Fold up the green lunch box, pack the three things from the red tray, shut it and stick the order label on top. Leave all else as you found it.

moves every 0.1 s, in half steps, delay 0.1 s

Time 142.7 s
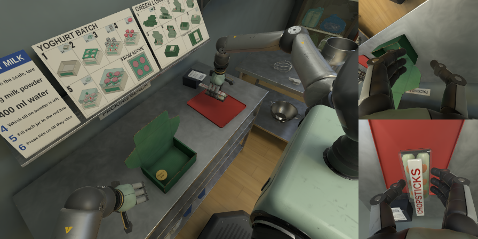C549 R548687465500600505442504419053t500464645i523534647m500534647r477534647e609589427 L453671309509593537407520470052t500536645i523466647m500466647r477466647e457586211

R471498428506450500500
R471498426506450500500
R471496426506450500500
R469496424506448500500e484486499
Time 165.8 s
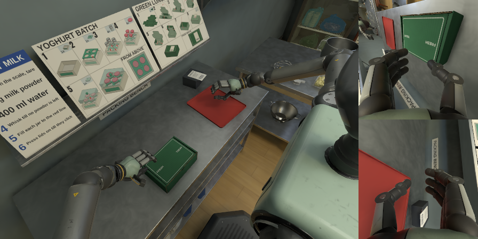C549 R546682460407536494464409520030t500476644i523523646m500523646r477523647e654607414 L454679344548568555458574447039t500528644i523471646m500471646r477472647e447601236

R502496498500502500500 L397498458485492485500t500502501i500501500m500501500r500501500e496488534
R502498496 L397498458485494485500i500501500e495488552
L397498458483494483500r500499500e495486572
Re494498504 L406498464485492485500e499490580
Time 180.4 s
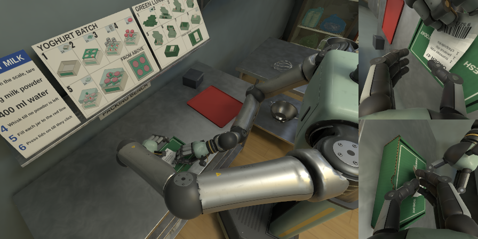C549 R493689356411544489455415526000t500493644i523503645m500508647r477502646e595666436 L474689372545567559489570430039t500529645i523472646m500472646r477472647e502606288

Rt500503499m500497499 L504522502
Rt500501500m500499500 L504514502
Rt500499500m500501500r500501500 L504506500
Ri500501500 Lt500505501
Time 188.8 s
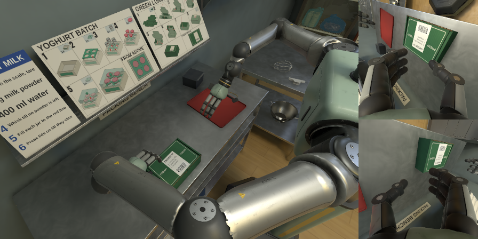C549 R530670410452576456467438428046t500468645i523531647m500531647r477531647e622607489 L468667337539574555468567433045t500532645i523469646m500469646r477469647e509588268

hold
L504498500
hold
hold
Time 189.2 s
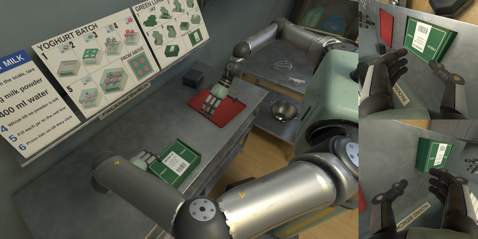C549 R530670410452576456467438428046t500468645i523531647m500531647r477531647e622607489 L468668337539574555468567433046t500532645i523469646m500469646r477469647e509588268

L502498500
hold
hold
hold
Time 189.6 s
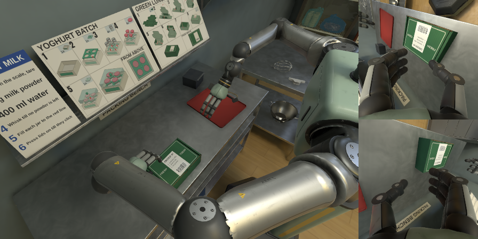C549 R530670410452576456467438428046t500468645i523531647m500531647r477531647e622607489 L468668337539574555468567433046t500532645i523469646m500469646r477469647e509588268

done
